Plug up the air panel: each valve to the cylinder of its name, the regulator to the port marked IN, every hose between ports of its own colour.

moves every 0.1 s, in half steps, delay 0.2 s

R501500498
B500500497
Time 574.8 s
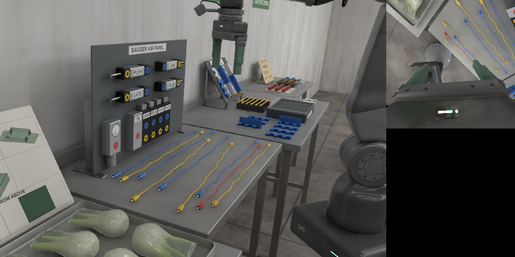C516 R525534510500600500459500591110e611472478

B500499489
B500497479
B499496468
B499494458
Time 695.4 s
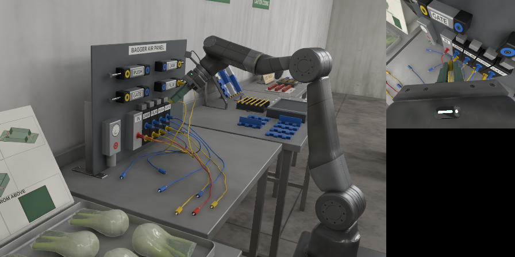C516 R489571598430571490486500599012e590528531

R536444588502538501500
R535444590502538501500
R535446590500538500500
R531446592500538500500
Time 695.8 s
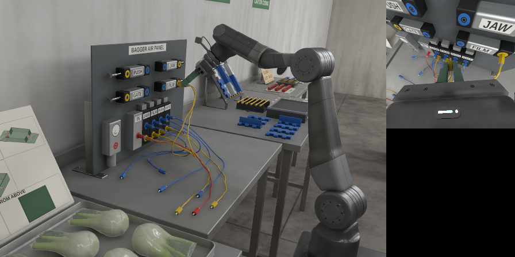C516 R496560615429570508511500599012e591529534

R528446592501536498500
R516454589503532499500
R502466580502528501500
R484484554
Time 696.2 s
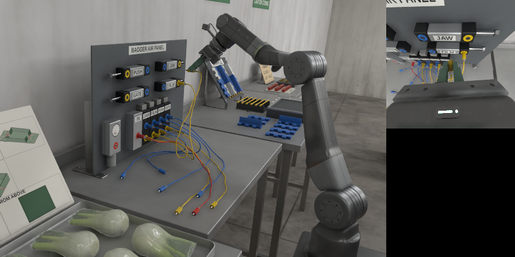C516 R502550635435571526537500593012e586533543

R474500529502504501500
R482502510
R494498498
R502498494500500500500
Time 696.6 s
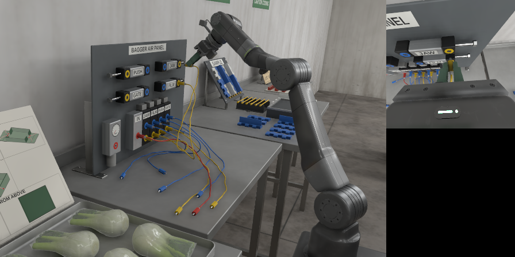C516 R498548644436571531543500590012e580539550

hold
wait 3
R502498494
hold
hold
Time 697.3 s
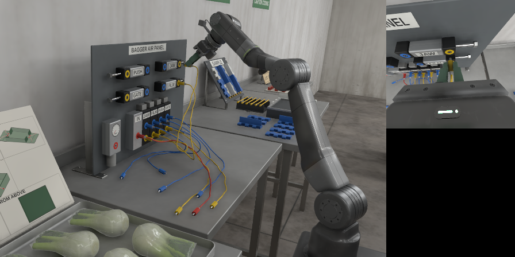C516 R498548644436571531543500590012e580539550

hold
hold
R493498503502498501500
R484498506502496501500
R481498507
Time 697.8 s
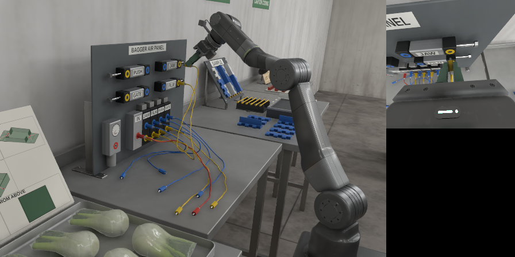C516 R498548643436571531543500590012e580539550

R485496505
R488498504
R487498506501500503500
R481498507
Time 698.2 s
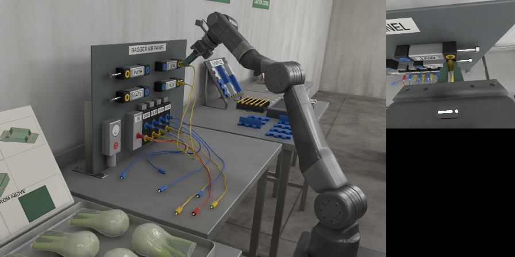C516 R494549645436570530541499591012e576543554

R477498509504500505500
R471498512505502508500
R467500514505502510500
R471500512
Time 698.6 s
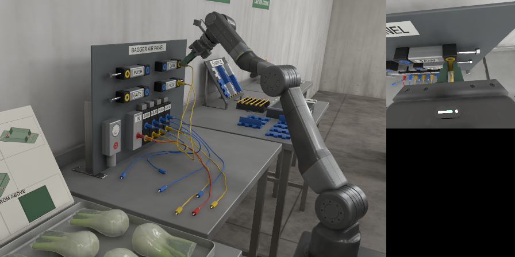C516 R492548646435570529541500591012e573546557

R475500510
R484502506502500504500
R493500500502500501500
R499500497502500501500
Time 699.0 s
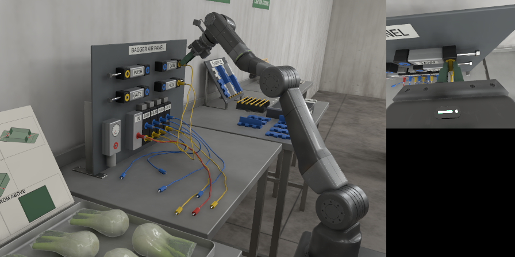C516 R492548646435570530542500591012e573546557

R503500495500500500500
R503500495
hold
hold
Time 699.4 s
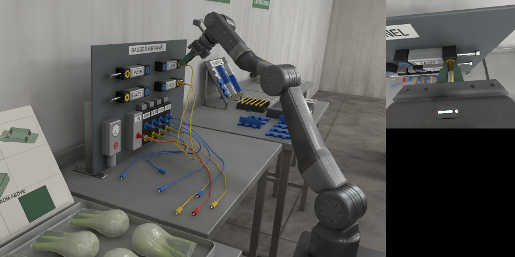C516 R492548646435570530542500591012e574544555

R503500495501498498533
hold
R503500495498500499500
hold
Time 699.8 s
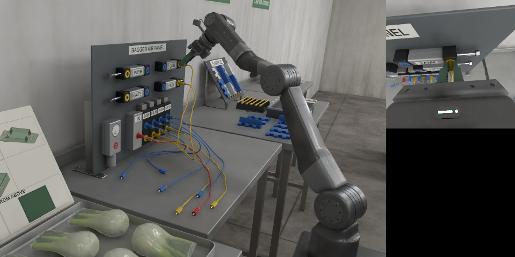C516 R492548646435570530542499591012e574544555

R503498495
hold
R510488492500496500500
R526474481500488500500
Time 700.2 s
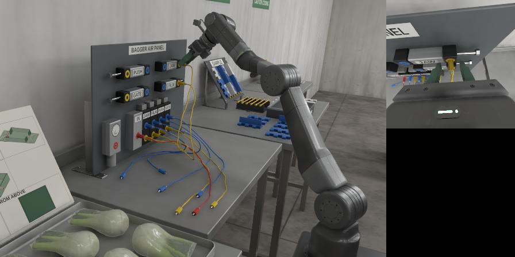C516 R492548646435570530542500591045e574544555

R536464459500480500500
R534464429500470500500
R522478407501464498500
R511494395501464498500
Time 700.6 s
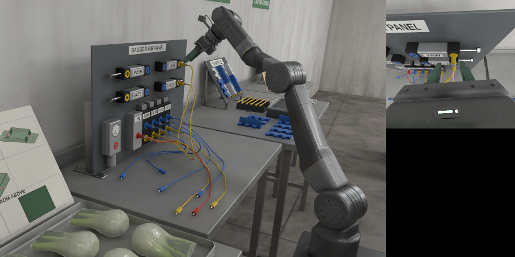C516 R498542638432570520528500596045e580539552

R499510392500462500500
R494518391500462500500
R492526395498462499500
R491530396498462499500
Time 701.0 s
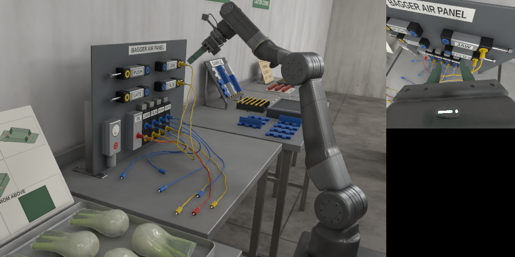C516 R498545612429570498497499600045e588531540

R490536398500462500500
R491540401500462500500
R488546404500462500500
R488554409498462499500
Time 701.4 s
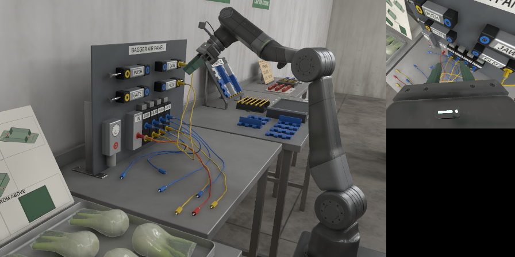C516 R496553591432570478469499595045e592527531

R487560413498462499500
R486566419500462500500
R484572425500462500500
R484578432501462498500
